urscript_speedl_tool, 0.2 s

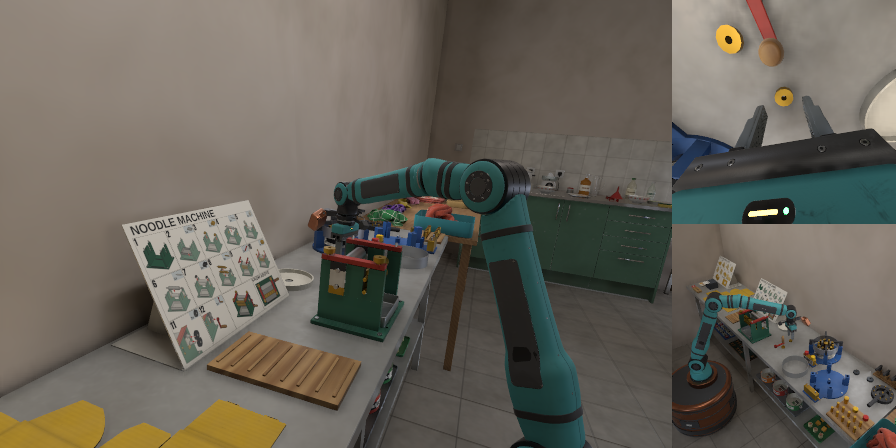R 57 399 1306, 0 100 0, -54 -1 -84, 50. Base. Camera 455, 2 21 98, 100 -8 0

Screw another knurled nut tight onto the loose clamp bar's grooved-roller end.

speedl(in_tool([-0.003, 0.002, 0.102, 0.00, 0.00, 0.00]), a=5)
rq_move(139)
set_base([0.000, 0.000, 0.00])
